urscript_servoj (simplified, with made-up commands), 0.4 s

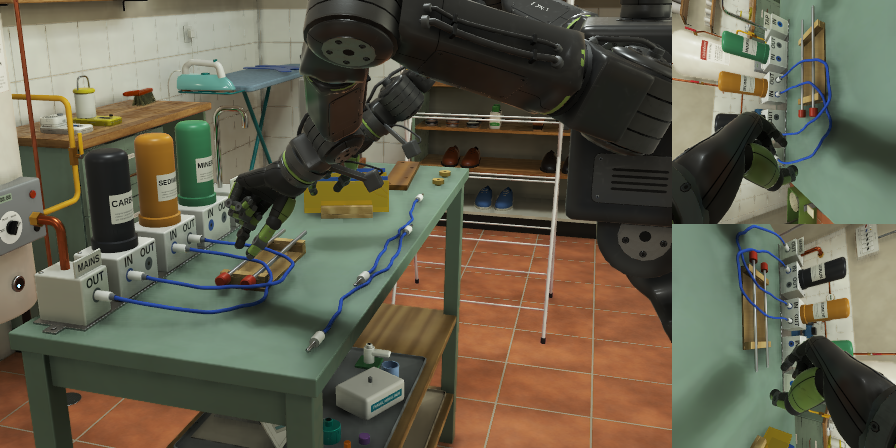R joints 118 41 -140 115 34 -42 51, 537 -213 117, 38 -40 -84, 71 70 0, 20, tips 15 23 124, 15 71 125, 7 44 74, -10 41 66, -22 39 59. L joints 113 31 -133 113 38 -48 55, 539 136 117, 38 39 -84, -70 71 1, 19, tips 15 -23 124, 15 -71 125, 6 -44 74, -10 -40 66, -21 -39 59. Torso joints 435. Base. Camera 80 1101 474, 30 -91 -29, -95 -31 -1
right: servoj([2.0596, 0.7208, -2.4382, 2.0078, 0.6018, -0.7306, 0.8942])
right: rq_move(203)
right: set_thumb([0.015, 0.023, 0.124])
right: set_index([0.015, 0.071, 0.125])
right: set_middle([0.007, 0.044, 0.074])
right: set_ring([-0.010, 0.041, 0.066])
right: set_little([-0.022, 0.039, 0.059])
left: servoj([1.9800, 0.5429, -2.3150, 1.9648, 0.6647, -0.8334, 0.9529])
left: rq_move(204)
left: set_thumb([0.015, -0.023, 0.124])
left: set_index([0.015, -0.071, 0.125])
left: set_middle([0.006, -0.044, 0.074])
left: set_ring([-0.010, -0.040, 0.066])
left: set_little([-0.021, -0.039, 0.059])
set_torso([0.435])
set_base([0.000, 0.000, 0.0000])

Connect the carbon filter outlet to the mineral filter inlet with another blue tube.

right: servoj([2.0478, 0.6952, -2.4345, 1.9788, 0.6175, -0.7201, 0.8905])
left: servoj([1.9699, 0.5450, -2.3209, 1.9372, 0.6691, -0.8086, 0.9401])
left: set_index([0.015, -0.070, 0.125])
left: set_ring([-0.010, -0.040, 0.065])
set_base([-0.027, -0.017, -0.0010])
